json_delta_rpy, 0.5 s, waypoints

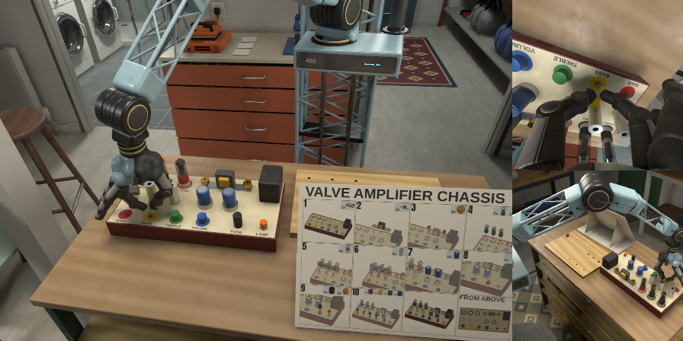R 828 -350 97, -5 -9 -100, 45 -89 6, 6, tips 0 -15 173, 30 113 166, 0 15 177, -30 113 167. Base. Camera 1363 160 708, -74 -29 -61, -33 94 -5

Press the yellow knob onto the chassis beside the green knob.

{"arm": {"position": {"x": -10.7, "y": -3.6, "z": 7.1}, "rotation": {"roll": -8.5, "pitch": 15.6, "yaw": -12.0}, "grip": 0.23, "thumb": {"thumb_x": 0.0, "thumb_y": -15.0, "thumb_z": 2.0}, "index": {"index_x": 0.0, "index_y": 10.1, "index_z": -8.4}, "middle": {"middle_x": 0.0, "middle_y": 13.0, "middle_z": 1.0}, "ring": {"ring_x": 0.0, "ring_y": 11.5, "ring_z": -8.9}}, "base": {"forward": 0.2, "left": 0.0, "turn_left": 0.0}}
